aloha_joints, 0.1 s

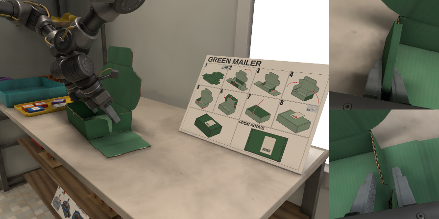R joints 92 -4 -129 114 -72 -39 41, 472 -83 67, 51 -6 -86, -16 -99 -3, 26. L joints 83 24 -122 110 -47 -46 -22, 523 157 33, 50 -8 -86, -16 -99 0, 9. Torso joints 802. Base. Camera 21 -817 354, 65 70 -29, 73 -69 0
[1.454, 0.418, -2.127, 1.921, -0.823, -0.799, -0.389, 0.08, 1.603, -0.063, -2.246, 1.993, -1.255, -0.680, 0.717, 0.24, 0.802, 0.000, 0.000, 0.000]

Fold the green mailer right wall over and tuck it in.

[1.430, 0.427, -2.116, 1.874, -0.736, -0.805, -0.442, 0.00, 1.699, 0.072, -2.190, 2.101, -1.181, -0.648, 0.597, 0.17, 0.802, 0.000, 0.000, 0.000]
